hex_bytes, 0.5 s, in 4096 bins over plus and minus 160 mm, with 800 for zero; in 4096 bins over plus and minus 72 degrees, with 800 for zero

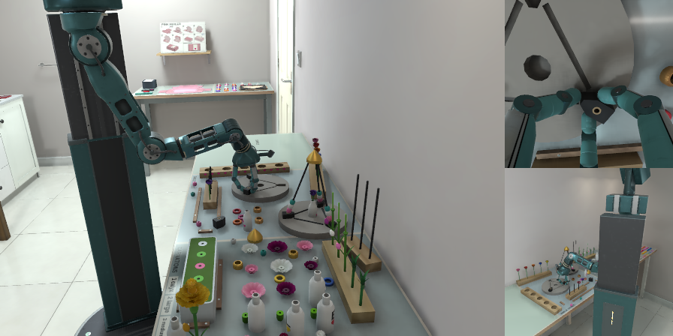R -28 582 1292, 8 100 -6, -48 -1 -88, 24, tips 0 -20 153, 18 11 153, -17 10 152. Base. Camera 620, -1 36 93, 100 3 0

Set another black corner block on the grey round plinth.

800800800800800800CA28007BE8028448248057D88157F1800800800
